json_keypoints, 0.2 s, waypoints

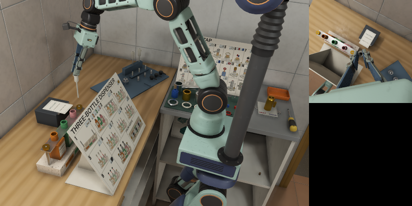R 610 -12 1132, 23 25 -94, 75 -66 1, 17. Base. Camera -11 902 1722, 23 -79 -57, -95 -32 7
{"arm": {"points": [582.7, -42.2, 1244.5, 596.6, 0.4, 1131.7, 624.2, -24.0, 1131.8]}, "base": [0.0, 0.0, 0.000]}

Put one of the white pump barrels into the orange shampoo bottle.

{"arm": {"points": [587.2, 13.7, 1252.7, 599.1, 53.8, 1139.8, 616.6, 43.2, 1139.7]}, "base": [0.1, -0.1, 0.000]}
